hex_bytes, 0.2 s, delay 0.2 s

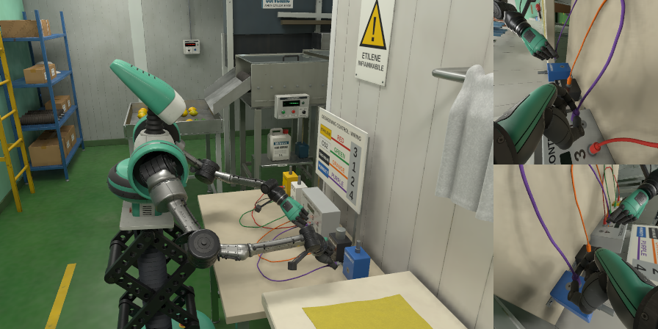R 297 812 1152, 71 70 1, -21 20 96, 3, tips 17 34 106, 18 59 108, 7 45 62, -10 43 55, -22 43 50. L 236 814 1430, 69 71 15, -21 0 98, 4, tips 18 -33 107, 18 -58 108, 7 -45 61, -10 -43 55, -22 -42 50. Base. Camera 879, 0 35 94, 100 1 0

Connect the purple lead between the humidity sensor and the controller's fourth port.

80B8158A17EB82E7EEFEA80080080080080080080080080080080080080080080080E80889981682581AFFF800800800800800800800800800800800800800800800800800800
